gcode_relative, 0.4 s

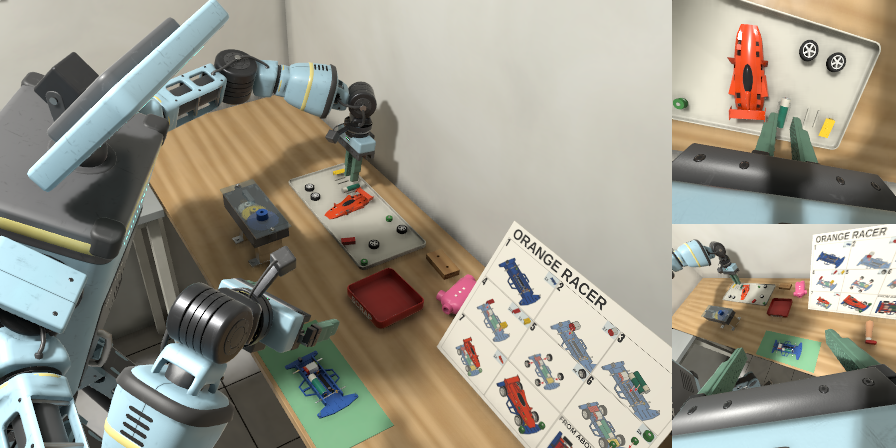R 435 -228 373, 35 71 -61, 85 -51 -10, 110. L 513 566 54, -12 -5 -99, -49 87 1, 19. Base. Camera 517 -883 1039, -3 78 -62, 100 2 -2

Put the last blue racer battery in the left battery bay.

T2 G91 G1 X-4.1 Y-3.2 Z-21.9 A-0.3 B-0.9 C-0.6 S19.0
